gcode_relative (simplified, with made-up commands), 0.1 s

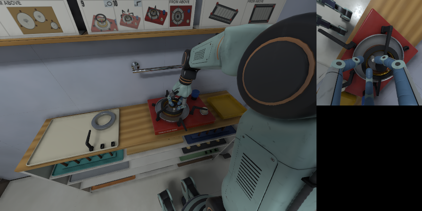R 417 -83 156, 4 14 -99, 100 -7 3, 29, tips 0 -23 146, 19 12 146, -19 11 146. Base. Head -23 45. Camera 58 179 584, 65 -27 -71, -39 -92 0

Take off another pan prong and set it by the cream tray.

G91 G1 X3.7 Y14.2 Z-1.6 A-1.5 B0.0 C3.2 S30.1
